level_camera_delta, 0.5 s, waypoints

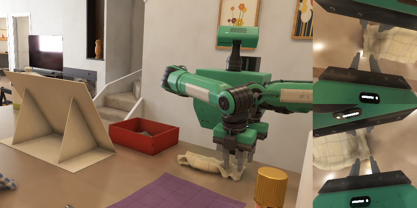R 247 320 723, 13 98 18, 81 0 -58, 31. L 303 320 793, -3 100 -4, -81 0 58, 30. Base. Camera 1286, 1 20 98, 100 -6 0

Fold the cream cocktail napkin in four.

R447480520498489500500 L500493500500501500500 B500500500
